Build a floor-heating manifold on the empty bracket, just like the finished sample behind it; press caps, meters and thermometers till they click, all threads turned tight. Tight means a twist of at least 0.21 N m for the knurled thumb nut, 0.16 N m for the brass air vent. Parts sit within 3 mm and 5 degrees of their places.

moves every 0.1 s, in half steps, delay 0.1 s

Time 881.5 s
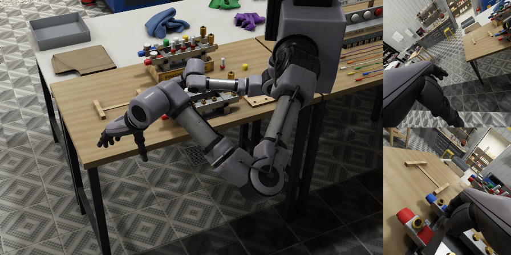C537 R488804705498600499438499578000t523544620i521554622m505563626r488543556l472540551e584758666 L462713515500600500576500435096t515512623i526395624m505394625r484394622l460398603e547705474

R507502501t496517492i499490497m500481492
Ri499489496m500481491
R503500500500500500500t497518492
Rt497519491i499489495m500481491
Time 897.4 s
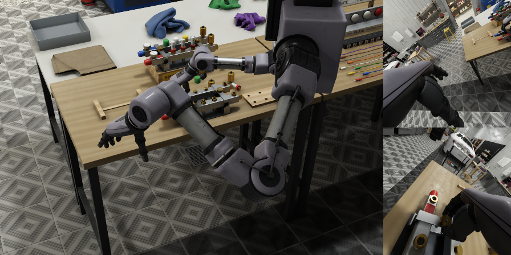C537 R490805706500600500401500485020t509529623i522564625m505564625r488541557l473539552e592751694 L463714515500600500576500435096t515512623i526395624m505394625r484394622l460398603e547705474

Ri498480492m500484492r500501499l500501499
R503500494r500501499
hold
hold
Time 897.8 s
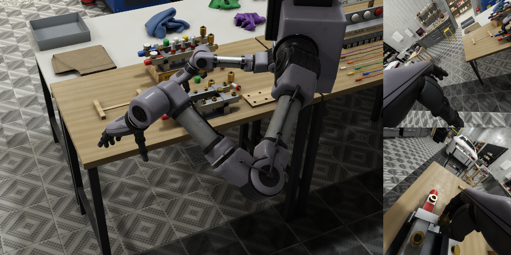C537 R490805707499600500403500477020t513529624i522565626m505561625r488542556l472540551e592750695 L463714515500600500576500435096t515512623i526395624m505394625r484394622l460398603e547705474

R503500491499508499500t509532487i498480493m500487494r500501500
R503500491499516499500t509530488i498481493
R504500490499518499500m500488494
R503500491499518499500t511529489i498482494
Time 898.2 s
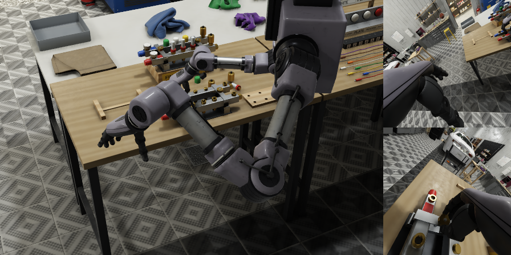C537 R490805707500600500402500483020t512529624i522565626m505562625r488543556l472540551e592751694 L463714515500600500576500435096t515512623i526395624m505394625r484394622l460398603e547705474

R503500491499512499500t511528489
Rt512528489m500487494
R503502491
hold
hold
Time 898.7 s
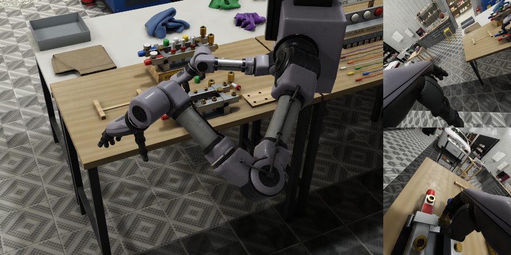C537 R490805707500600500400500490020t511528624i522565626m505562625r488543556l472540551e593752692 L463714515500600500576500435096t515512623i526395624m505394625r484394622l460398603e547705474

Rt507515496i499491497m500493497
Rt499500500i500499500m500499500
R503502491t500499500i500501500m500501500
hold
Rt502500500i500501500
Rt501500500i500501500m500500499
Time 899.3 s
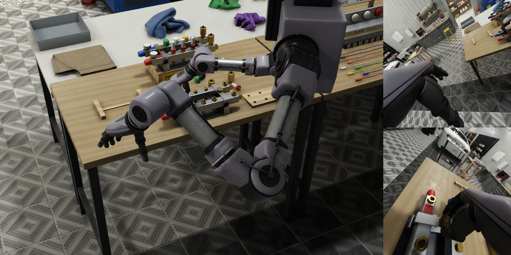C537 R490805706500600500400500491026t511526624i522567626m505566626r488543556l472540551e593752691 L463714515500600500576500435096t515512623i526395624m505394625r484394622l460398603e547705474

R501498496t501496500i500505500m500503499
R501492496t503493500i501507500m500508499r500498504l500499504
R501480501500502500500m500509499r500499505
R502468510500504500500t502500500i500500499m500503500r500499505l500499505
R506464528500512500500t501499500i500501499m500502500r500499505l500499504
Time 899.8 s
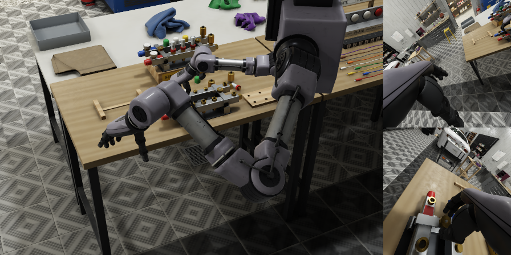C537 R490803706500600500400500492038t513520624i523573626m505573625r488542559l473539554e593752692 L463714515500600500576500435096t515512623i526395624m505394625r484394622l460398603e547705474

R510470549500524500500t501496501i500504500m500503501r500499504l500499504
R516486578500538500500r500499504
R516502595500546500500
R519516600500548500500t500499500
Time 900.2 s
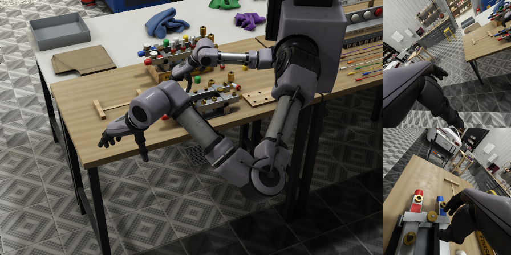C537 R492798716500600499400500509045t515517625i523576626m505577625r489541565l473538559e596748700 L463714515500600500576500435096t515512623i526395624m505394625r484394622l460398603e547705474

R521526599500548500500
R518542593501546501500
R515554585501542501500
R512560565501532501500
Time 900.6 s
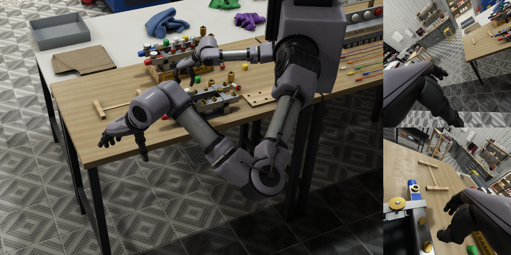C537 R496803737500600499409500542046t515516625i523577626m505577626r489540566l473538559e597744706 L463714515500600500576500435096t515512623i526395624m505394625r484394622l460398603e547705474

R512558551501526499500
R507542530501516499500
R502524513
R500512503
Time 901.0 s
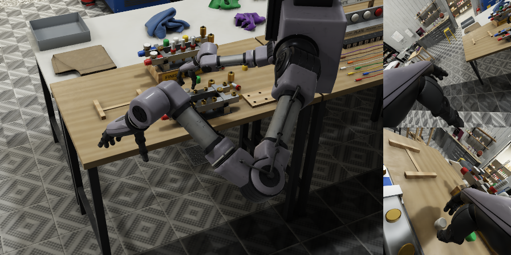C537 R499814748500600499419501558046t515516625i523577626m505577626r489540566l473538559e592746704 L463714515500600500576500435096t515512623i526395624m505394625r484394622l460398603e547705474

hold
hold
hold
hold
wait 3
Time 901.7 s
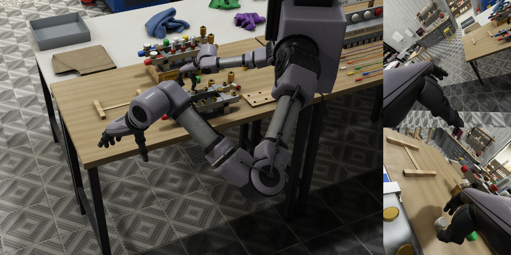C537 R499815748500600499419500558046t515516625i523577626m505577626r489540566l473538559e591746703 L463714515500600500576500435096t515512623i526395624m505394625r484394622l460398603e547705474

R500504503
R499510507t500503500i500498500m500498500
R497520509501500501500
R496528507t501510499i500495500m500495499r500500499l500500499
R499530501t500502500i500498500m500497500r500499500l500499500
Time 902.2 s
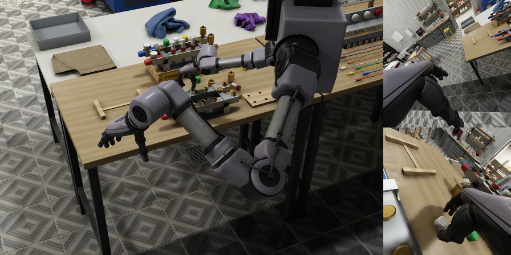C537 R498817749500600499419500558043t515518625i523576626m505576626r489540566l473538559e590747702 L463714515500600500576500435096t515512623i526395624m505394625r484394622l460398603e547705474

R500526500t500506499i500496499m500496499r500500499
R500518500t500499500i500498500m500499500r500500501l500500501
R500510500t500503500i500495500m500497500
Rt500503500m500496500
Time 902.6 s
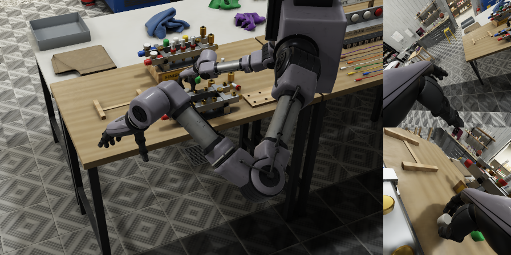C537 R498823750499600500419500558033t515524624i523571625m505572625r489540565l473537559e587748700 L463714515500600500576500435096t515512623i526395624m505394625r484394622l460398603e547705474

Ri500495500m500496500
Rt500504500i500495500m500496500
Ri500497500m500496500
Rt500499500i500500499m500496500
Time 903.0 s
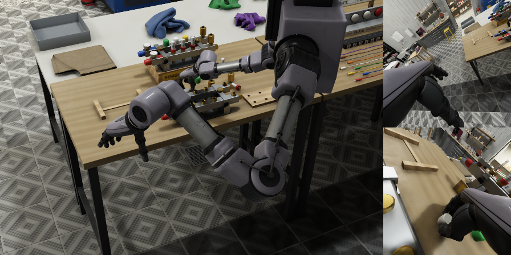C537 R498823750499600500419499558025t515526625i522566626m505567625r489540566l473538560e586748700 L463714515500600500576500435096t515512623i526395624m505394625r484394622l460398603e547705474

Rt500505499i500496499m500499499r500500499
Rt501514496i499492498m500496498r500500497l500500498
Rt502517496m500495498
Ri499492498m500494498r500500497l500500497
Ri499491498r500500497
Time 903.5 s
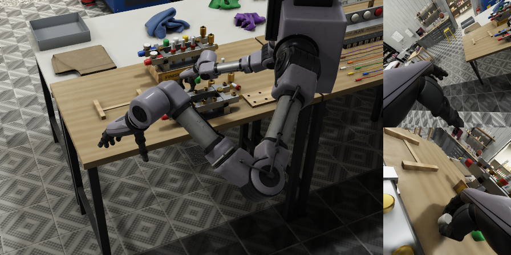C537 R498823750499600500419500558024t515527624i522565625m505566625r489540564l473538559e586748700 L463714515500600500576500435096t515512623i526395624m505394625r484394622l460398603e547705474

R501500501m500493498r500500497l500500498
Rt502515496r500500497l500500498
Rt502516495r500501497l500500498
Ri499490497m500493497l500500498
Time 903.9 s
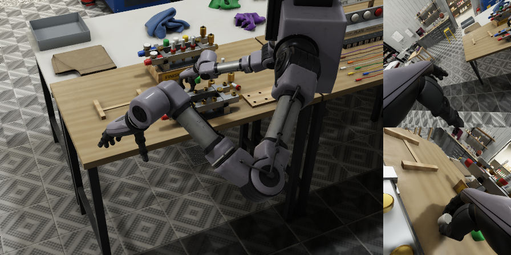C537 R498823750499600500419499558023t515528624i522565626m505566625r489540560l473538556e587748700 L463714515500600500576500435096t515512623i526395624m505394625r484394622l460398603e547705474

Rt502517495r500501497l500501498
Rr500501498l500501498
hold
R500496500r500501499l500501498
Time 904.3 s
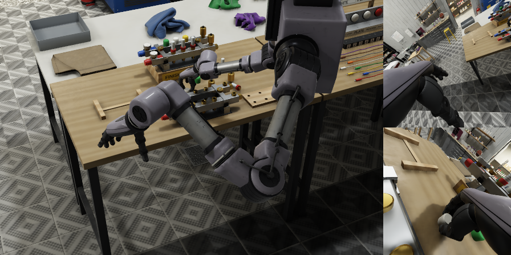C537 R498823750499600500419499558023t515528624i522565625m505566625r488542557l473539553e587748700 L463714515500600500576500435096t515512623i526395624m505394625r484394622l460398603e547705474

R501484499
R503468494l500501499
R507450484
R510434473
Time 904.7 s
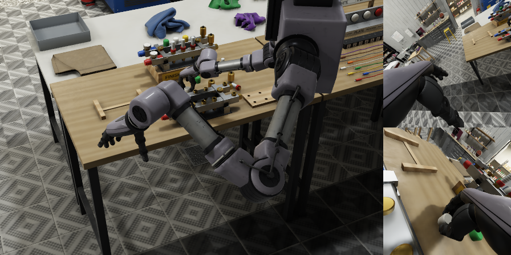C537 R499820749499600500419499558023t515528624i522565625m505566625r488543556l472540551e589747701 L463714515500600500576500435096t515512623i526395624m505394625r484394622l460398603e547705474

R515426462t502519494i499489497m500492497
R519424452500500500500t502520494m500491497
R525438443
R529454433501500501500
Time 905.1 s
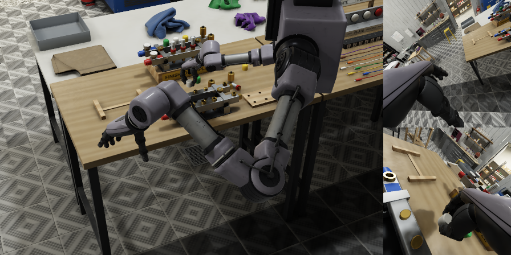C537 R502805742499600501419499559022t515528624i522565626m505566625r488543556l472540551e600744705 L463714515500600500576500435096t515512623i526395624m505394625r484394622l460398603e547705474

R528476435
R524500445
R514512463
R507514482
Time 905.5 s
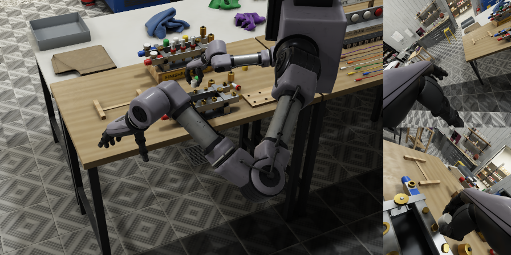C537 R507800729498600502419498559022t515528624i522565626m505566625r488543556l472540551e609744701 L463714515500600500576500435096t515512623i526395624m505394625r484394622l460398603e547705474

R501510496
hold
hold
hold
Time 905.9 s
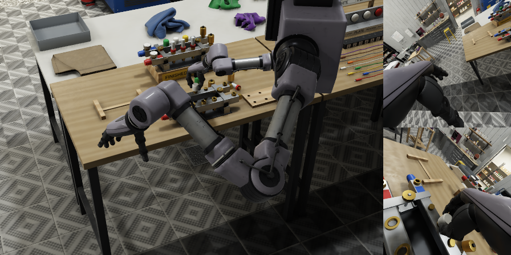C537 R508802727498600501419498559022t515528624i522565626m505566625r488543556l472540551e609746698 L463714515500600500576500435096t515512623i526395624m505394625r484394622l460398603e547705474

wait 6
R501500499499500501500
R500502497499500504500
hold
R500504500500500503500
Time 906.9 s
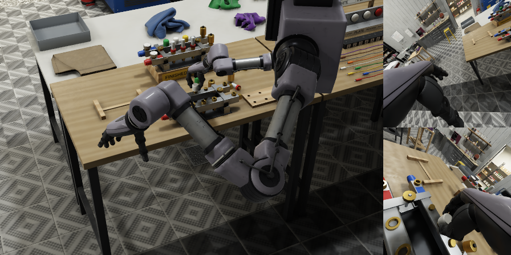C537 R508802727497600501419497559022t515528624i522565626m505566625r488543556l472540551e610746698 L463714515500600500576500435096t515512623i526395624m505394625r484394622l460398603e547705474

R500508500
R500512500
R500512500
R500510500
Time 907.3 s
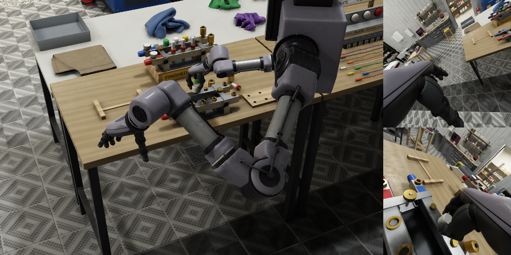C537 R508804727496600501419496559022t515528624i522565626m505566625r488543556l472540551e610746697 L463714515500600500576500435096t515512623i526395624m505394625r484394622l460398603e547705474

R500510500
R500512500
R500512500
R500512500
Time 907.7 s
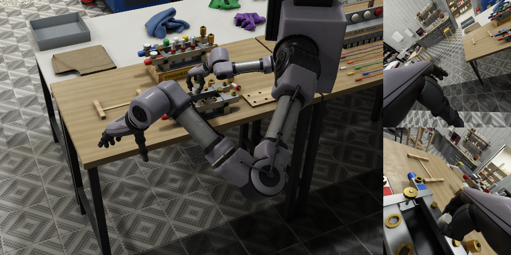C537 R508806727496600501419496559022t515528624i522565626m505565625r488543556l472540551e610747696 L463714515500600500576500435096t515512623i526395624m505394625r484394622l460398603e547705474

R500500500
R501498499
hold
hold
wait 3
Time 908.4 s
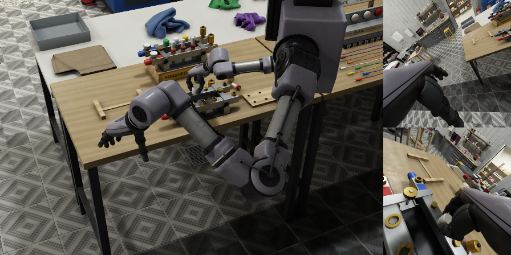C537 R508806727496600501419496559022t515528624i522565626m505566625r488543556l472540551e609747696 L463714515500600500576500435096t515512623i526395624m505394625r484394622l460398603e547705474

R500496500
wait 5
Rt502510497i500494498m500495498
R499498499t500501500i500499500m500499500
Rt500499500i500501500m500501500
hold
Rt500500499i500501500m500501500
Rt500499500i500501500m500501500
R501496501t500496500i500505500m500505500
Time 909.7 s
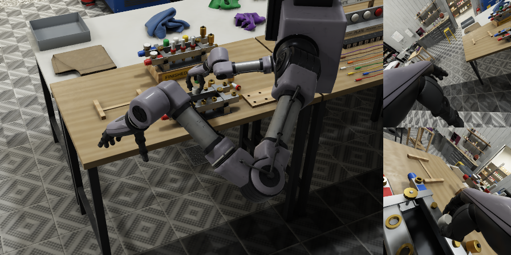C537 R508806727496600501419496559027t514526624i522567626m505568626r488543556l472540551e609747696 L463714515500600500576500435096t515512623i526395624m505394625r484394622l460398603e547705474

R501490501t500493500i501508499m500507499r500498505l500499504
R501476501t501495500i501506499m500505499r500499505l501498505
R501464504500504500500t501500500i500501500m500499500r500499505l501498506
R500458520500514500500t500499500i500502500m500501500r500499505l500499504
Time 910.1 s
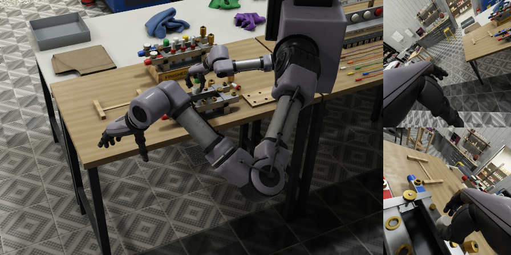C537 R508802727496600501419496559039t515520624i523574625m505574625r488541560l473538555e610746698 L463714515500600500576500435096t515512623i526395624m505394625r484394622l460398603e547705474

R503460537499526499500t500496500i500504500m500504500r500499505l500500503
R502476558499542499500
R502494575500556497500i500502500l500500501
R502512583500562497500
